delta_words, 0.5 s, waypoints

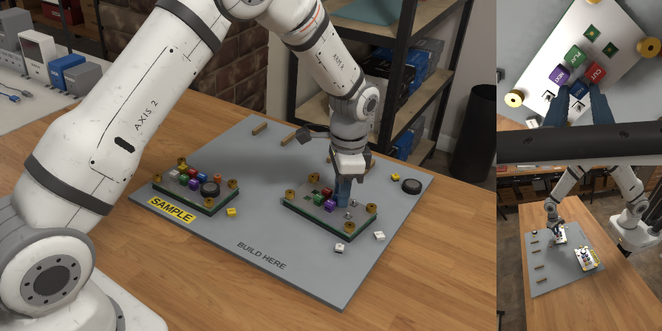R 190 606 770, 0 100 0, -2 0 100, 24. Base. Camera 1508, 0 57 82, 100 0 0

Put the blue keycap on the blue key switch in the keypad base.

R up 3 open 15 B500500500
